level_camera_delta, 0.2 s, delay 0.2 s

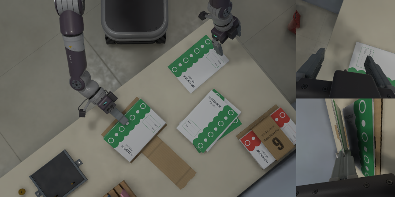R -89 1302 59, 68 35 -64, -25 94 24, 2. L 313 1295 361, 33 90 -29, -68 1 -74, 94. Base. Camera 1362, 0 99 11, 100 0 0

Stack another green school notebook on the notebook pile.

R501506499499500500528 L447521451499515501500 B500500500
